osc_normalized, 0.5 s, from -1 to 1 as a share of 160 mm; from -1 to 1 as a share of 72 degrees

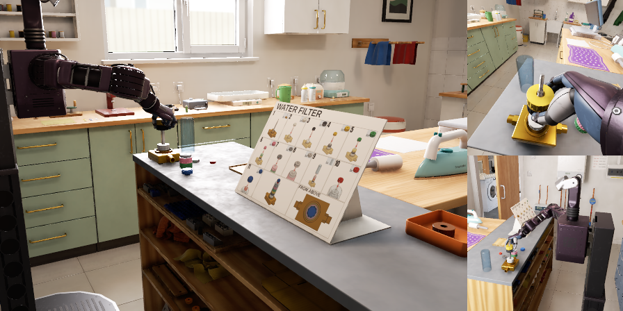R 452 -103 138, 9 54 -84, 99 -17 -1, 40, tips 13 13 105, 20 66 105, 5 64 105, -9 36 47, -18 35 43. Base. Camera -122 -1652 419, 48 84 -24, 87 -50 -1

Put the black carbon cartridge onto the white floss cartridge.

[0.002, -0.001, -0.329, 0.000, 0.000, 0.000, 0.37, -0.008, -0.032, 0.008, -0.001, 0.013, 0.002, 0.001, 0.011, 0.004, 0.000, 0.000, 0.000, 0.000, 0.000, 0.000, 0.000, 0.000, 0.000]
